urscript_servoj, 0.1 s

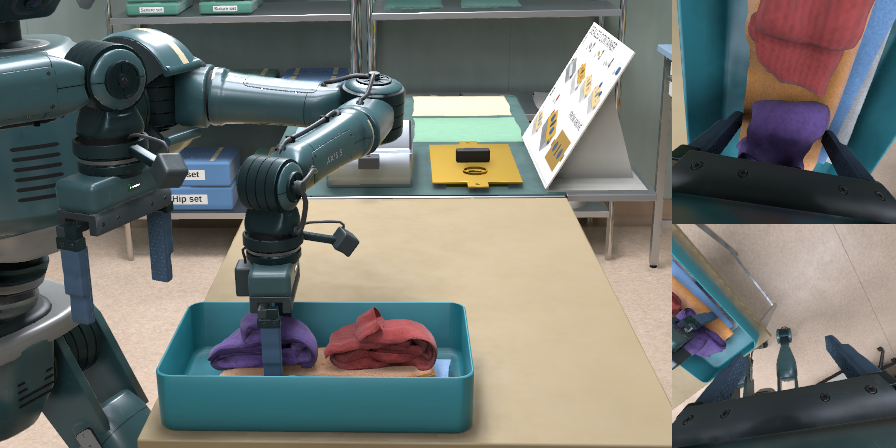R joints 119 49 -99 123 -68 91 -110, 349 -169 205, 0 -1 -100, 6 -100 1, 109. L joints 86 28 -94 114 83 -86 115, 370 57 46, 1 0 -100, 47 -88 0, 110. Torso joints 367. Base. Camera 1017 -852 576, -50 81 -32, 85 52 -3
servoj([2.0706, 0.8520, -1.7328, 2.1549, -1.1863, 1.5824, -1.9229]) # right
rq_move(2) # right
servoj([1.4927, 0.4822, -1.6461, 1.9963, 1.4529, -1.4972, 2.0111]) # left
rq_move(1) # left
set_torso([0.367])
set_base([0.000, 0.000, 0.0000])

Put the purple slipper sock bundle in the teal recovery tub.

servoj([1.5052, 0.4832, -1.6329, 2.0005, 1.4706, -1.5102, 2.0121]) # left
set_base([0.000, 0.000, 0.0003])
